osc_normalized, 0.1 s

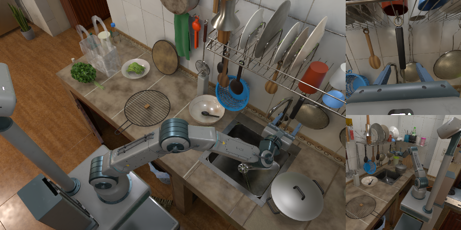R 697 -453 1170, 100 0 0, 0 -100 0, 69. Camera -30 -522 2038, 41 43 -81, 67 -74 -5

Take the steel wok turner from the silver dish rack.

[0.050, 0.001, -0.002, 0.000, 0.000, 0.000, -0.26]
